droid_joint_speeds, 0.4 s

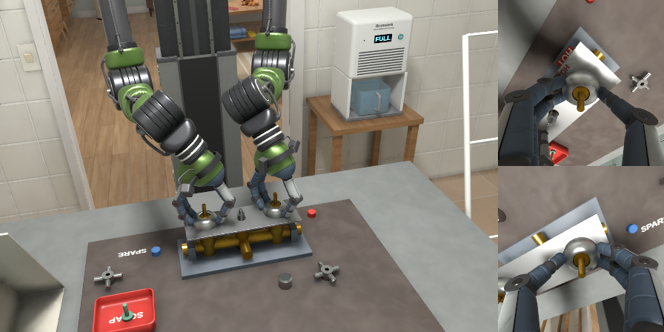R joints -10 15 92 32 -84 126, 576 -76 117, 0 -1 -100, -38 -92 1, 42, tips 0 -30 145, 12 29 146, -12 29 146. L joints -23 16 90 -33 -84 -124, 577 71 116, -1 -1 -100, 81 59 -1, 41, tips 0 30 145, 12 -28 146, -12 -27 146. Torso joints 790. Base. Camera 1346 -132 693, -84 17 -51, 22 98 -4

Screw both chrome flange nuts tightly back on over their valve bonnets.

[-0.17, -0.11, 0.14, -0.87, 0.44, 1.44, 0.79, 0.000, -0.004, 0.001, 0.000, 0.004, 0.002, 0.000, 0.003, 0.001, 0.17, -0.12, 0.15, 0.87, 0.46, -1.45, 0.79, 0.000, 0.003, 0.003, 0.000, 0.000, 0.000, 0.000, 0.000, 0.000, 0.000, 0.000, 0.000, 0.000]
